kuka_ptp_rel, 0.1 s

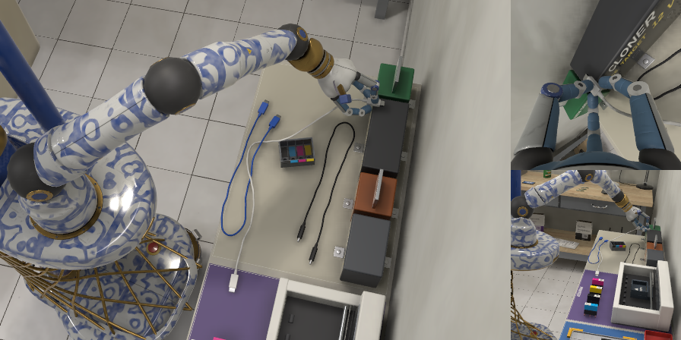R joints -36 54 31 78 -90 47 -81, 570 488 97, 72 15 -68, -66 -16 -73, 15, tips 0 -13 143, 16 4 144, -17 4 144. Torso joints 507. Base. Camera 679 -269 1303, -21 37 -90, 91 41 -4

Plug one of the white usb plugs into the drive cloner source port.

PTP_REL {A1 -0.08, A2 0.01, A3 -0.03, A4 0.01, A5 -0.14, A6 0.05, A7 0.16}
GRIP(12.4)
SET_thumb({thumb_x 0.0, thumb_y -5.4, thumb_z 2.3})
SET_index({index_x -1.0, index_y 2.5, index_z 0.8})
SET_middle({middle_x 0.1, middle_y 2.7, middle_z 1.0})
